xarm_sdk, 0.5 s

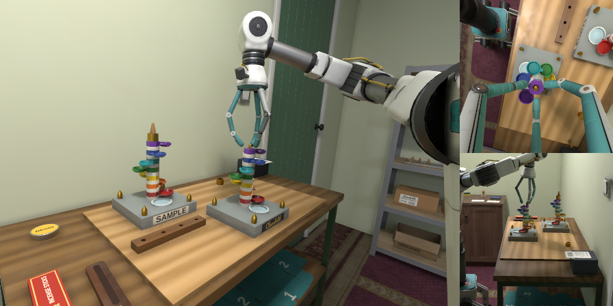R 467 -266 224, -6 3 -100, 93 -37 -6, 34, tips 0 -25 199, 19 11 199, -20 12 199. Base. Camera 152 290 310, 55 -81 -18, -82 -57 7
arm.set_servo_cartesian([467.2, -266.0, 224.4, -176.3, -0.1, 68.0])
arm.set_gripper_position(164)
arm.move_thumb(0.0, -24.5, 198.7)
arm.move_index(19.4, 11.1, 199.1)
arm.move_middle(-19.8, 11.6, 199.4)
base.move(0.0, 0.0, 0.0)

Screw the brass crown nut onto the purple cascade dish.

arm.set_servo_cartesian([531.3, -315.7, 249.7, -177.2, -0.3, 66.2])
arm.set_gripper_position(211)
arm.move_thumb(0.0, -27.8, 199.7)
arm.move_index(23.6, 13.8, 199.1)
arm.move_middle(-24.1, 14.2, 199.4)
base.move(0.1, -0.1, 0.0)
